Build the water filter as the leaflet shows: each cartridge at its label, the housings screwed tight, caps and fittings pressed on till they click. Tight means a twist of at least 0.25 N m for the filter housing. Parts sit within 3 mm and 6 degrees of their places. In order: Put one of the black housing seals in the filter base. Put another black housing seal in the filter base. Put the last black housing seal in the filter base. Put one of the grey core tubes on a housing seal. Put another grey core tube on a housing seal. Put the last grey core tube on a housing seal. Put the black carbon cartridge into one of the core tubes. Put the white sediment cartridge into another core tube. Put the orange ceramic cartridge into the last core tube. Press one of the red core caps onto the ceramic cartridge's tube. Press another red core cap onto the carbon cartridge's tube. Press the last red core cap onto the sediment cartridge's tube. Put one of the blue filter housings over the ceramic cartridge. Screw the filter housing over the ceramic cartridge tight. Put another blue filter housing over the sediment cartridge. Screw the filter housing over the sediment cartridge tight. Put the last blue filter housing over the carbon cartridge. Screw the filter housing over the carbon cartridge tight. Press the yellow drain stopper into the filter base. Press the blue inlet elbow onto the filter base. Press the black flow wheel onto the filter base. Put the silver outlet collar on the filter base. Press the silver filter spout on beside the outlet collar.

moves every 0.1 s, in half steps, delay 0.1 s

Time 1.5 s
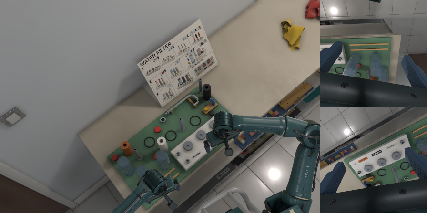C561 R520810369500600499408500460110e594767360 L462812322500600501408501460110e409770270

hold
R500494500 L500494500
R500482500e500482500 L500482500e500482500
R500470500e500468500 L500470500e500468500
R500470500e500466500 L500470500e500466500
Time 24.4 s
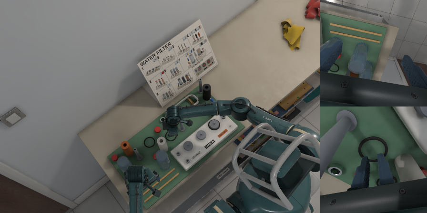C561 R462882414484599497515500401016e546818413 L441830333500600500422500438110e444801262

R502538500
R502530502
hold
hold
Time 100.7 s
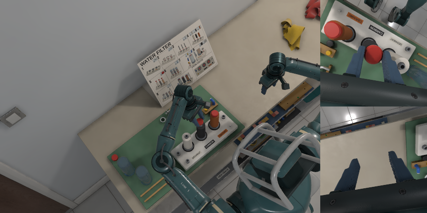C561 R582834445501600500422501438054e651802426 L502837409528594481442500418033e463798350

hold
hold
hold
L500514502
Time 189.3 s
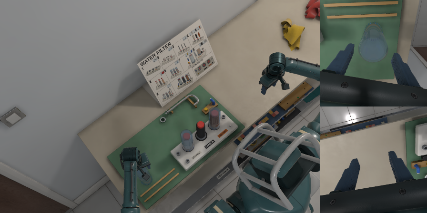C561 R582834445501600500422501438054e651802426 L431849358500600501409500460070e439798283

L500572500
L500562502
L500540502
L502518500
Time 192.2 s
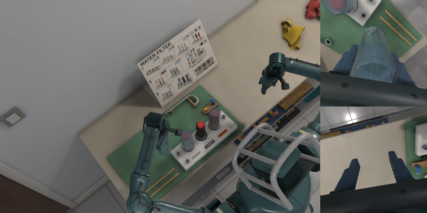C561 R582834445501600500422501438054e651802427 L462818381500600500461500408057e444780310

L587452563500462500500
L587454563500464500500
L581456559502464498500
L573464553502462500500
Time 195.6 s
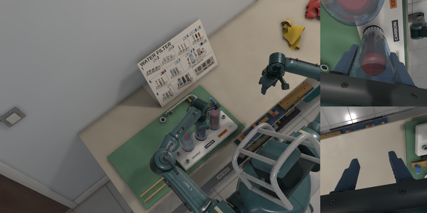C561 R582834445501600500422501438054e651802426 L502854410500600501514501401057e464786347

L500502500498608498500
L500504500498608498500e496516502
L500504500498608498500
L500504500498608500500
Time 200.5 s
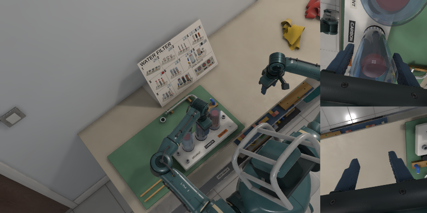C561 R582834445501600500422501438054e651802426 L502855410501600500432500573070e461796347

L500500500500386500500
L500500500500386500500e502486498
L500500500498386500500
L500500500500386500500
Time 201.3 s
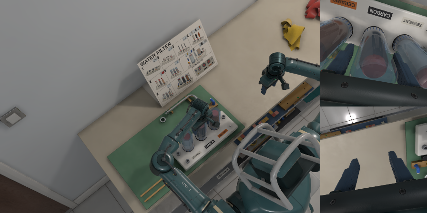C561 R582834445501600500422501438054e651802426 L502855410501600500431501427070e462791347

L498500500500386500500
L500500500500386500500
L500500500500386500500
L500500500500386500500e508480500
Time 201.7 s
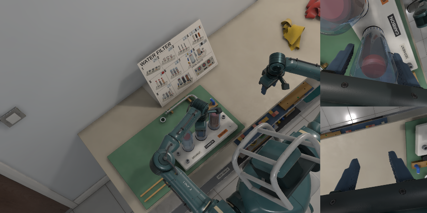C561 R582834445501600500422501438054e651802426 L502855410501600501507500400070e463788347

L498500500500410500500
L500500500500454500500
hold
hold
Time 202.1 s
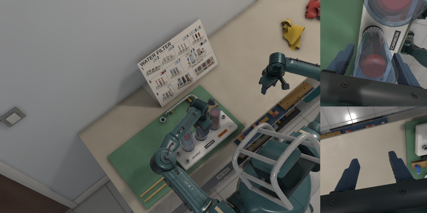C561 R582834445501600500422501438054e651802426 L502855410501600501563500422070e464785347

L500500500500500500460
L500500500500500500460
L500500500500500500460
L500500500500500500460
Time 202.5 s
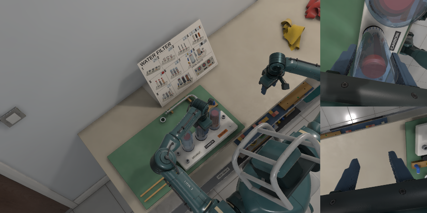C561 R582834445501600500422501438054e651802426 L502855410501600501563500423058e464785347

L500500500500508500490
L500500500500544500490
L500500500500582500490
L500500500500602500500e494514500
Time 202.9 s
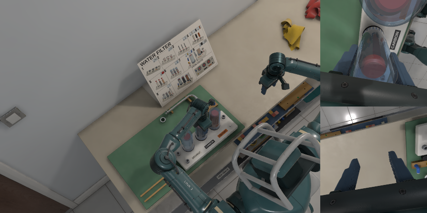C561 R582834445501600500422501438054e651802426 L502855410500600501554500416057e464786347

L500500500500606500500
L500500500500608500500
L500500500500608500500e496514500
L500500500500608500500
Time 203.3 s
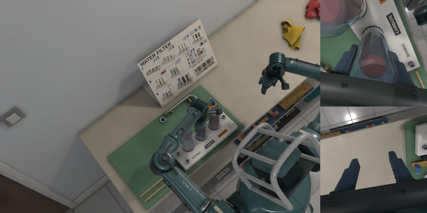C561 R582834445501600500422501438054e651802426 L502855410500600500482501402057e463789347

L502500500500606498500
L502500500500608498500e496510500
L502500500500608498500
L502500500500608498500
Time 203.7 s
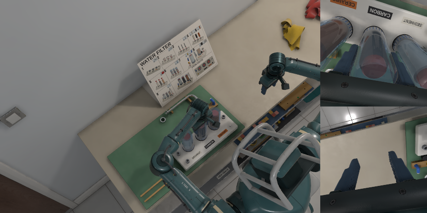C561 R582834445501600500422501438054e651802426 L502855410500600501418500442057e462792347

L502500500500608498500
L502500500500608498500e498510500
L502500500500608498500
L502500500500608498500
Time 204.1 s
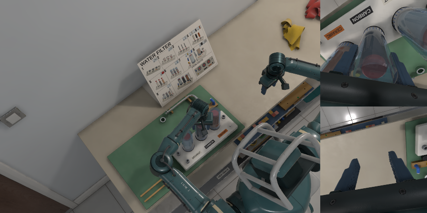C561 R582834445501600500422501438054e651802426 L502856410500600501401500515057e461794347

L502500500500608498500e498508500
L502500500500606498500
L502500500498606498500
L500500498498608498500
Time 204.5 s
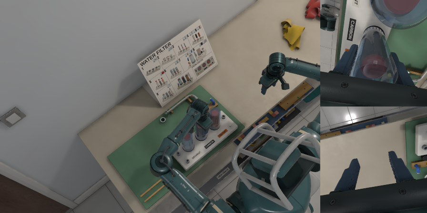C561 R582834445501600500422501438054e651802426 L502856410500600501440499580057e461796347

L500500498498608498500e498504498
L500500498498608500500
L502500500498608500500
L502500500498608500500
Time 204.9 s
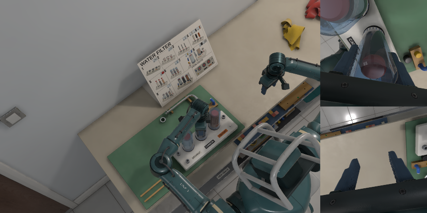C561 R582834445501600500422501438054e651802426 L502856410500600501512499599057e461798347

L500500500498608500500e500504500
L500500500498608500500
L500500500500606500500
L500500500500606500500
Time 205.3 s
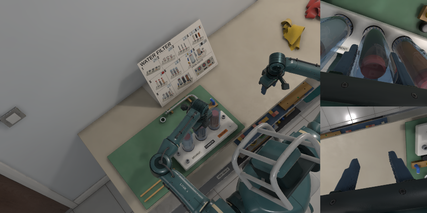C561 R582834445501600500422501438054e651802426 L502856410500600501578499562057e461799347

L500500500500608500500e500502500
L500500500500608500500
L500500500500600500500
L500500500500564500500
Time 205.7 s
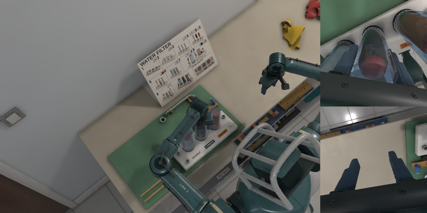C561 R582834445501600500422501438054e651802426 L502856410501600501600500491057e460801347

L500500500500526500500
hold
hold
L500500500500500500513
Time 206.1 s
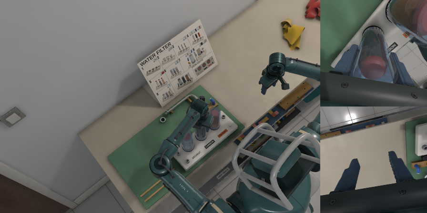C561 R582834445501600500422501438054e651802426 L502856410501600501593500463057e460802347

hold
hold
hold
L500500500500492500500
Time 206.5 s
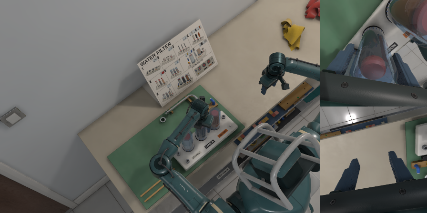C561 R582834445501600500422501438054e651802426 L502856410501600501593500463070e460802347

L500500500500458500500e502494502
L500500500500418500500
L500500500500396500500
L500500500500392500500e502494502
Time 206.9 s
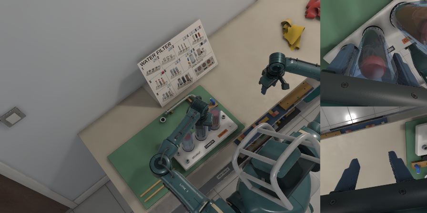C561 R582834445501600500422501438054e651802426 L502856410501600501600500491070e460801347

L500500500498392500500
L500500500500394500500e500488498
L502500500500394500500
L500498500500392500500
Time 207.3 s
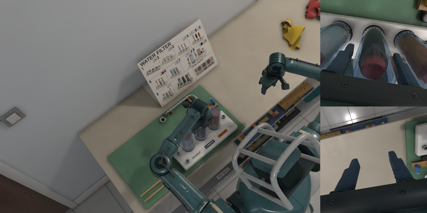C561 R582834445501600500422501438054e651802426 L502856410501600500578499563070e461800347

L500500500498392500500e500492498
L500500500498392500500
L500500500500392500500
L500500500500392500500e502494502
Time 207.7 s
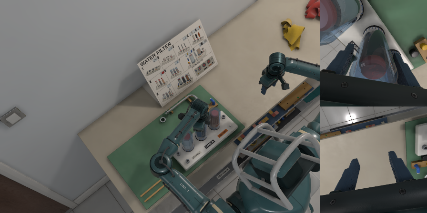C561 R582834445501600500422501438054e651802426 L502856410501600500512500599070e461798347

L500500500500394500500
L500500500498394500500e504488502
L500500498498392500500
L500500500500392502500
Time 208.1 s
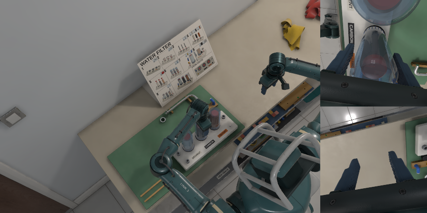C561 R582834445501600500422501438054e651802426 L502856410501600500440500580070e461797347

L500500500500394502500e502486498
L500500500500394500500
L500498500500392500500
L500500500500392500500
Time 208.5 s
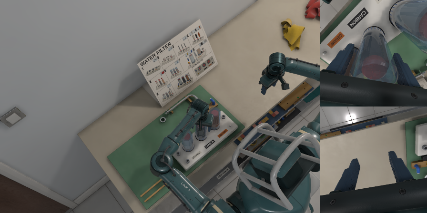C561 R582834445501600500422501438054e651802426 L502856410500600500401500515070e461794347

L500500500500392500500e504484500
L500500500500392500500
L500500500500392500500
L500500500500394500500
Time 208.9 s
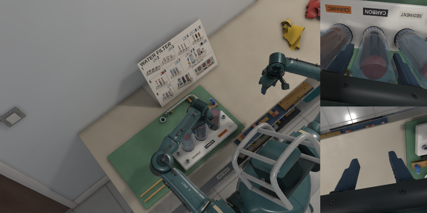C561 R582834445501600500422501438054e651802426 L502856410500600500419501442070e462792347

L500500502500394500500e506486502
L500500502500392500500
L500500500500392500500e506482500
L500500498500392500500
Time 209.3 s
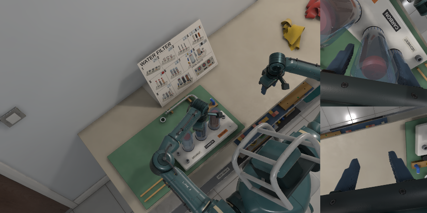C561 R582834445501600500422501438054e651802426 L502856411500600500482500402070e463790347

L500500500500392500500
L500500500500400500500e506484500
L498500500500436500500
L500498500500474500500
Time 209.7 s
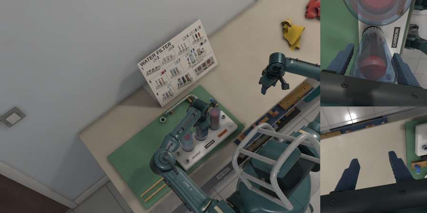C561 R582834445501600500422501438054e651802426 L502856410501600500554500416070e464787347

hold
L500500500
L500500500500502500460
L500500500500502500460
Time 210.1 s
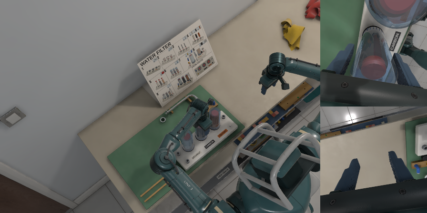C561 R582834445501600500422501438054e651802426 L502856410501600500564500423070e464786347

L500500500500500500460
L500500500500500500490
L500500500500506500490
L500500500500542500490
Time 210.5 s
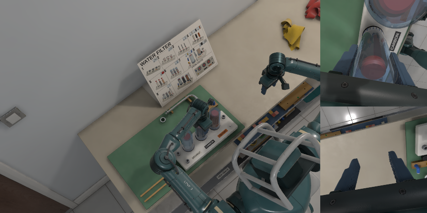C561 R582834445501600500422501438054e651802426 L502856410501600501563500423058e464786347

L500502500500582500500
L500502500500604500500e494516500
L500502500500608500500
L500502500500608500500e496512500
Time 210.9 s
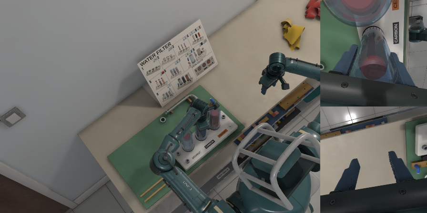C561 R582834445501600500422501438054e651802426 L502856410500600500520500402058e463788347

L500502500500608500500
L500502500500608500500
L500502500500608498500e496512500
L500502500500608498500
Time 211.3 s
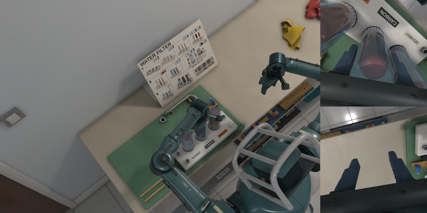C561 R582834445501600500422501438054e651802426 L502856410500600500446500416058e462791347

L500502500500608498500
L502502500500608498500
L502502500500606498500e498510500
L502502500500608498500
